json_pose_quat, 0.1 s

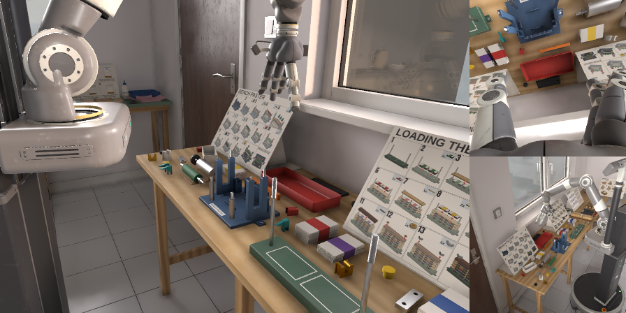R 593 211 308, 0 0 -100, 0 100 0, 152, tips 0 -93 176, 30 121 160, 0 90 178, -30 121 160. Base. Camera 236 -723 463, 21 92 -32, 98 -22 2
{"arm": {"position": [0.593, 0.211, 0.308], "rotation": [0.000, 0.000, 1.000, 0.000], "gripper": 0.152, "thumb": [0.000, -0.093, 0.176], "index": [0.030, 0.121, 0.160], "middle": [0.000, 0.090, 0.178], "ring": [-0.030, 0.121, 0.160]}, "base": [0.000, 0.000, 0.000]}

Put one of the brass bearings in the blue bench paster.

{"arm": {"position": [0.593, 0.206, 0.307], "gripper": 0.148, "thumb": [0.000, -0.084, 0.176], "index": [0.030, 0.124, 0.157], "middle": [0.000, 0.081, 0.178], "ring": [-0.030, 0.124, 0.157]}}
